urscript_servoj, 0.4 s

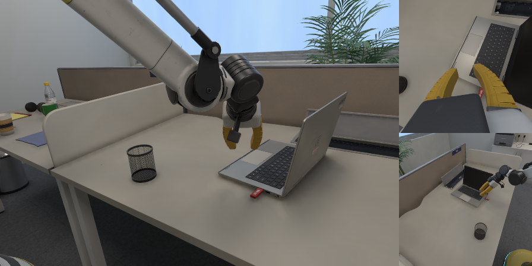R joints 29 35 135 31 70 -60, 661 -209 121, 54 25 -80, 42 -91 0, 41. Torso joints 19. Camera 60 -511 407, 75 57 -34, 58 -81 -8
servoj([0.5114, 0.6165, 2.3533, 0.5453, 1.2138, -1.0495])
rq_move(162)
set_torso([0.019])

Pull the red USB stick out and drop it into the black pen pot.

servoj([0.5668, 0.5669, 2.5086, 0.4758, 1.0863, -0.8297])
rq_move(163)
